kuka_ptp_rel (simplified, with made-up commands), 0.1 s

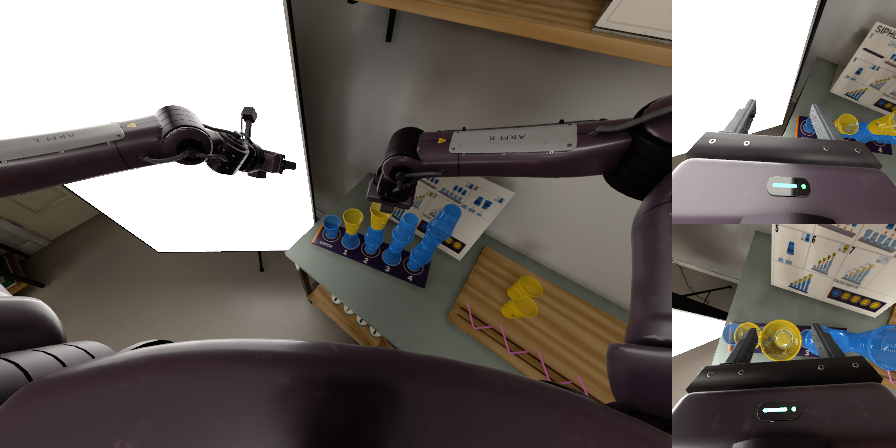R joints 103 24 -117 101 -65 -22 -4, 565 -100 1056, 50 -9 -86, -19 -98 -1, 77. L joints 106 62 -114 112 -38 -22 -62, 610 215 1140, 70 -18 -69, -25 -97 0, 78. Torso joints 863. Base. Camera 129 10 1562, 56 5 -83, 9 -100 0

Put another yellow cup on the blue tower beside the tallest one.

R: PTP_REL {A1 2.01, A2 4.74, A3 -0.92, A4 2.89, A5 3.04, A6 -0.51, A7 -5.75}
L: PTP_REL {A1 0.53, A2 -4.54, A3 -0.76, A4 -1.55, A5 -0.73, A6 -0.54, A7 3.94}
SET_torso({t1 -1.0})
